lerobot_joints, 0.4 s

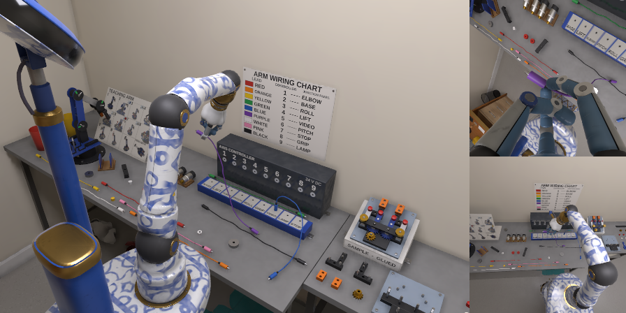R joints -16 13 -4 88 28 74 94, 485 211 1198, 1 44 -90, 3 -90 -44, 14, tips 0 28 103, 9 1 144, -8 2 144. Torso joints 570. Base. Camera -380 -597 1841, 67 52 -53, 62 -79 1
{"j1.pos": -16.5, "j2.pos": 12.8, "j3.pos": -4.0, "j4.pos": 88.5, "j5.pos": 27.6, "j6.pos": 74.0, "j7.pos": 94.3, "grip.pos": 10, "thumb_x.pos": 0.0, "thumb_y.pos": 28.3, "thumb_z.pos": 102.5, "index_x.pos": 8.6, "index_y.pos": 1.3, "index_z.pos": 143.5, "middle_x.pos": -8.4, "middle_y.pos": 1.6, "middle_z.pos": 144.3, "t1.pos": 570.0, "forward.pos": 0.0, "left.pos": 0.0, "turn_left.pos": 0.0}

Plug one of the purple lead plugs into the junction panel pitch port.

{"j1.pos": -10.7, "j2.pos": 13.2, "j3.pos": -6.5, "j4.pos": 82.7, "j5.pos": 30.4, "j6.pos": 81.6, "j7.pos": 90.8, "grip.pos": 0, "thumb_x.pos": 0.0, "thumb_y.pos": 28.2, "thumb_z.pos": 101.9, "index_x.pos": -4.5, "index_y.pos": -0.1, "index_z.pos": 136.6, "middle_x.pos": 4.7, "middle_y.pos": 0.0, "middle_z.pos": 137.1, "t1.pos": 570.0, "forward.pos": 0.1, "left.pos": -0.1, "turn_left.pos": 0.0}
